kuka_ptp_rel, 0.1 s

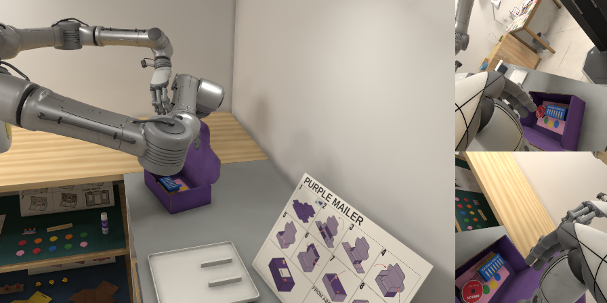R joints 62 43 -57 100 96 -59 -51, 634 -27 238, 18 14 -97, -28 96 8, 53, tips 13 16 134, 25 85 136, 7 85 136, -11 86 132. L joints 65 59 -59 84 124 -79 -98, 653 248 256, 19 -18 -97, 59 81 -4, 59, tips 12 -13 134, 25 -88 135, 7 -88 135, -11 -90 132. Torso joints 834. Base. Camera 130 -1231 817, 43 80 -43, 89 -46 3

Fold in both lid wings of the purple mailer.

R: PTP_REL {A1 0.85, A2 -0.95, A3 0.82, A4 -3.83, A5 2.89, A6 -3.49, A7 -6.52}
L: PTP_REL {A1 0.36, A2 -1.12, A3 -0.01, A4 -0.67, A5 -0.45, A6 0.10, A7 0.46}
L: GRIP(59.1)
